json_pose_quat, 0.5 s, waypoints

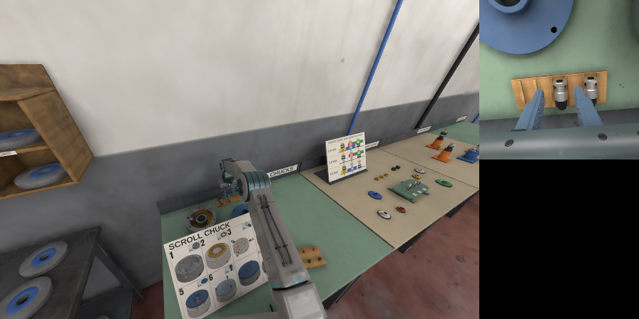R 731 156 66, 0 0 -100, -33 94 0, 38. Base. Camera 13 144 773, 85 -6 -53, -7 -100 0
{"arm": {"position": [0.731, 0.156, 0.066], "rotation": [0.001, 0.169, -0.986, -0.001], "gripper": 0.038}, "base": [0.000, 0.000, 0.000]}

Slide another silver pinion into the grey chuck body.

{"arm": {"position": [0.733, 0.159, 0.027], "rotation": [0.000, 0.172, -0.985, -0.001]}}
